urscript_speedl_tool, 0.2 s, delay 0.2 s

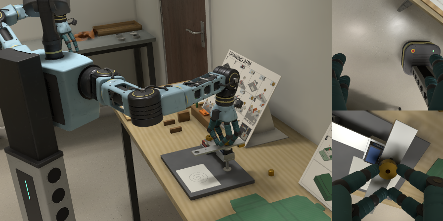R 136 695 1292, -7 100 -6, 69 1 -72, 20, tips 19 -17 131, 19 18 131, -19 7 127, -19 -6 127. L -526 540 2043, 0 100 0, 77 0 -64, 112, tips 19 66 131, 19 -66 131, -19 -66 131, -19 66 131. Base. Camera 830, -3 40 91, 100 8 0

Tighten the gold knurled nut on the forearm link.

speedl(in_tool([0.009, -0.038, 0.000, 0.19, 0.01, 2.15]), a=5) # right
rq_move(246) # right
set_thumb([0.000, 0.000, 0.000]) # right
set_index([0.000, 0.000, 0.000]) # right
set_middle([0.000, 0.000, 0.000]) # right
set_ring([0.000, 0.000, 0.000]) # right
speedl(in_tool([0.000, 0.000, 0.000, 0.00, 0.00, 0.00]), a=5) # left
rq_move(0) # left
set_thumb([0.000, 0.000, 0.000]) # left
set_index([0.000, 0.000, 0.000]) # left
set_middle([0.000, 0.000, 0.000]) # left
set_ring([0.000, 0.000, 0.000]) # left
set_base([0.000, 0.000, 0.00])
